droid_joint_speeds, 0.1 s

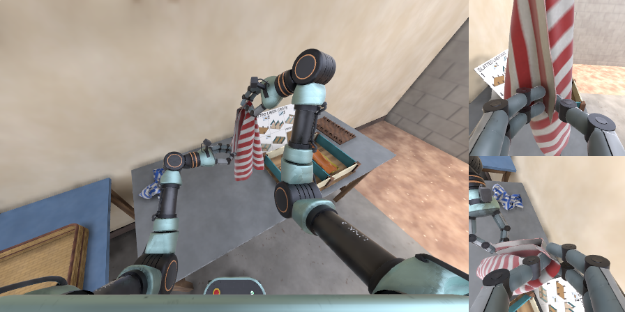R joints 49 -12 102 25 -112 13, 620 -42 566, 48 57 -66, 81 0 59, 0, tips 0 -3 141, 12 7 145, -12 6 144. L joints 13 -5 99 60 -71 30, 583 11 370, 46 -86 -25, -88 -47 0, 5, tips 0 12 145, 12 -10 147, -12 -10 147. Torso joints 872. Base. Head 0 48. Camera 131 0 852, 67 0 -74, 0 -100 0

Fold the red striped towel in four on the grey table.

[0.00, 0.00, 0.00, 0.00, 0.00, 0.00, 1.00, 0.000, 0.000, 0.000, 0.000, 0.000, 0.000, 0.000, 0.000, 0.000, 0.00, 0.00, 0.00, 0.00, 0.00, 0.00, 1.00, 0.000, -0.012, 0.000, 0.000, 0.014, 0.000, 0.000, 0.014, 0.000, 0.000, 0.000, 0.000, 0.00, 0.00, 0.00]
